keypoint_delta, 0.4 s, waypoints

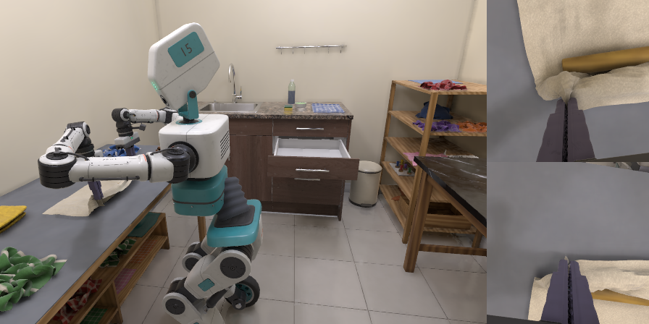R -525 502 1280, 9 100 -2, -17 0 -99, 2. L -570 502 1005, 9 100 -1, 16 0 99, 2. Base. Camera 1351, -1 35 94, 100 2 0

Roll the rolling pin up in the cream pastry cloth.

R465499507522497492523497501 L465499505521496491523496500 B500500500
